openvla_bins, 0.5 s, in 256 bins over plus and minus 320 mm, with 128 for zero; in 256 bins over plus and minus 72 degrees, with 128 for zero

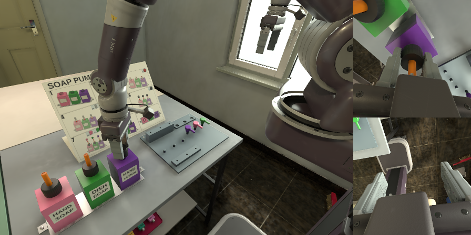R 373 -288 748, -4 83 56, 73 -35 58, 94. L -168 98 542, -5 83 55, 9 -55 83, 37. Base. Camera 519, 5 -83 -55

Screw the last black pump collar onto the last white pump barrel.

128 128 128 128 128 128 255 128 128 128 123 216 187 86 128 128 128
